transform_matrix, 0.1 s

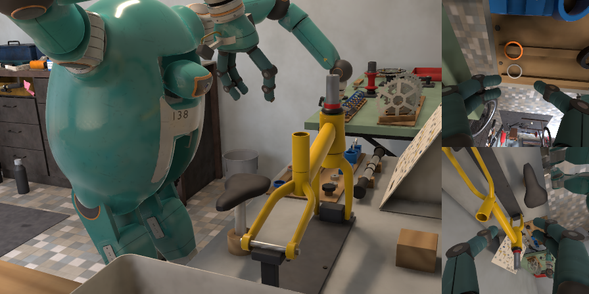R 384 -146 361, 12 33 -94, -94 34 0, 58, tips 0 -38 145, 12 37 147, -12 37 147. L 307 580 65, -26 7 -96, 2 -100 -8, 50, tips 0 39 138, 12 -28 130, -12 -29 131. Base. Camera 743 -920 522, -47 83 -30, 88 47 -6
right matrix: -0.316 -0.941 0.118 0.384 -0.881 0.337 0.332 -0.146 -0.352 0.001 -0.936 0.361; gripper: 0.058; thumb: 0.000 -0.038 0.145; index: 0.012 0.037 0.147; middle: -0.012 0.037 0.147
left matrix: 0.967 0.016 -0.255 0.307 0.035 -0.997 0.070 0.580 -0.253 -0.077 -0.964 0.065; gripper: 0.050; thumb: 0.000 0.039 0.138; index: 0.012 -0.028 0.130; middle: -0.012 -0.029 0.131
base: 0.000 0.000 0.000

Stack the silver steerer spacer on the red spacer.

right thumb: 0.000 -0.037 0.145
left matrix: 0.939 0.176 -0.295 0.306 0.196 -0.980 0.038 0.585 -0.283 -0.093 -0.955 0.050; gripper: 0.039; thumb: 0.000 0.029 0.129; index: 0.012 -0.026 0.131; middle: -0.012 -0.027 0.131
